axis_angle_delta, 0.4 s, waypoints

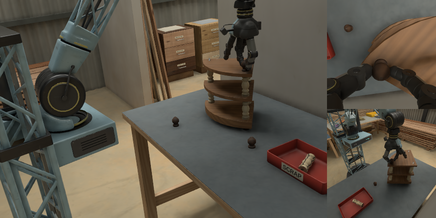R 767 -105 294, 0 0 -100, 34 94 1, 26, tips 0 -27 176, 30 111 168, 0 23 178, -30 111 168. Base. Camera -215 -1014 684, 49 78 -39, 82 -57 -10

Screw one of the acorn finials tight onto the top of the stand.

position: 0.0 0.0 0.0; rotation: 0.00 0.00 -1.00 43.3; gripper: 1.2; thumb: 0.0 1.4 -0.5; index: 0.0 -1.3 0.8; middle: 0.0 -1.8 -0.7; ring: 0.0 -1.3 0.8
base: 0.0 0.0 0.0
